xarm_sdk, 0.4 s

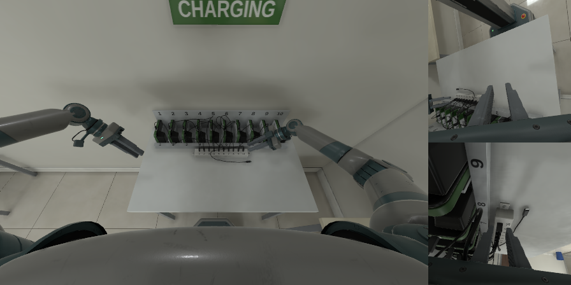R 583 -216 76, 0 72 -70, -100 0 0, 28. L 458 353 219, -15 -55 -82, 0 83 -55, 28. Base. Head 0 56. Camera 127 1 805, 56 0 -83, 0 -100 0
right.set_servo_cartesian([583.1, -215.9, 76.0, -179.9, 45.9, -90.2])
right.set_gripper_position(184)
left.set_servo_cartesian([457.6, 353.0, 219.2, -146.1, -7.4, 175.3])
left.set_gripper_position(185)
base.move(0.0, 0.0, 0.0)
head.move(-0.1, 56.0)

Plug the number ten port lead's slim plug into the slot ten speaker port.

right.set_servo_cartesian([574.2, -262.3, 131.4, -179.2, 36.2, -89.0])
left.set_servo_cartesian([457.1, 352.4, 219.5, -146.1, -7.4, 175.3])
base.move(0.0, -0.1, 0.0)
